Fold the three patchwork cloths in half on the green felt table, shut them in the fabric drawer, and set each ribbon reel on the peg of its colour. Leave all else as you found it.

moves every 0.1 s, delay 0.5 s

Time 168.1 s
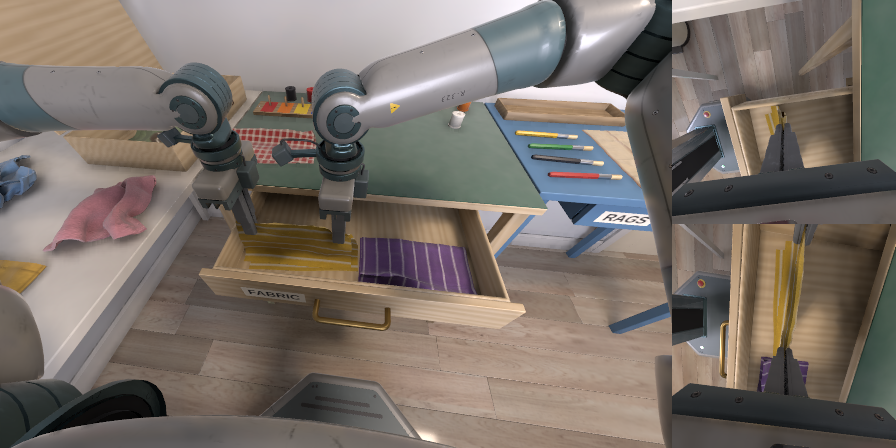C549 R500604325500600500512500599003e582516322 L453604331500600499512501599002e370536318

R503516517 L503516516
R503516517 L502515517
R503515517 L502514517
R503514516e498510503 L502514517
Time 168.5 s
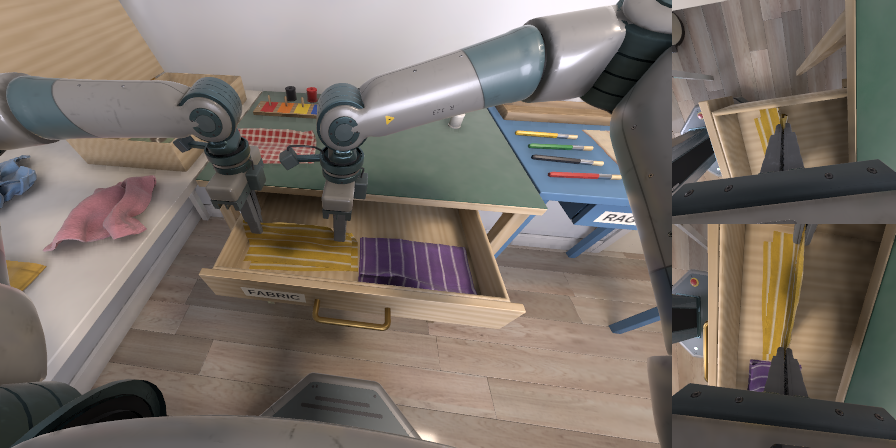C549 R500610331500600500512500599003e582521324 L454610336500600499512501599002e371539320

R503513516 L503513516
R503510513 L502510513
R502507509 L502507509
R501503504
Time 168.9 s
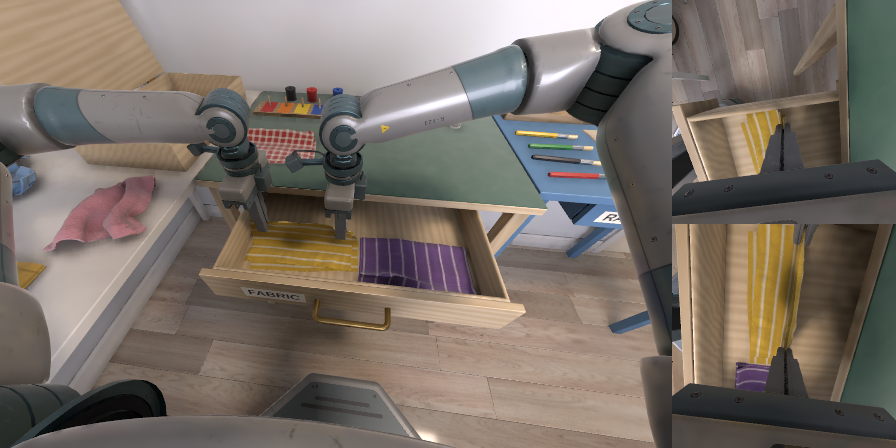C549 R501616337500600500512500599003e582525325 L455616342500600499512501599002e373542322

R501501501
hold
L500499499
hold
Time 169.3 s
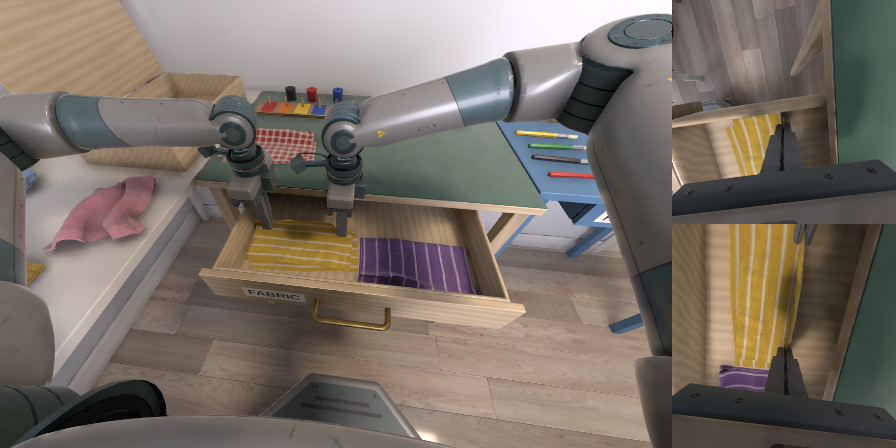C549 R502620342500600500512500599003e581528326 L455621348500600499512501599002e374544323

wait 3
L501499499
L502499499
hold
hold
